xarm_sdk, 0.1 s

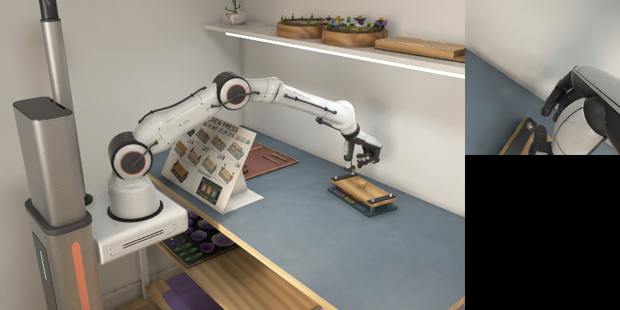R 874 -216 74, 3 1 -100, 100 -4 3, 7, tips 24 46 154, 25 88 157, 9 61 105, -14 57 94, -30 55 85. Base. Camera -478 -1168 799, 57 72 -38, 78 -62 -1
arm.set_servo_cartesian([874.4, -215.9, 74.3, 178.2, -0.4, 87.8])
arm.set_gripper_position(46)
arm.move_thumb(24.4, 46.0, 154.4)
arm.move_index(24.8, 88.1, 156.8)
arm.move_middle(9.3, 61.3, 104.8)
arm.move_ring(-13.9, 56.8, 94.0)
arm.move_little(-30.4, 55.4, 84.5)
base.move(0.0, 0.0, 0.0)

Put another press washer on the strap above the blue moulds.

arm.set_servo_cartesian([873.4, -214.5, 77.5, 178.3, -0.4, 87.5])
arm.set_gripper_position(45)
arm.move_thumb(24.5, 45.3, 154.4)
arm.move_index(24.6, 88.1, 156.6)
arm.move_middle(9.2, 61.5, 105.1)
arm.move_little(-30.2, 55.4, 84.4)
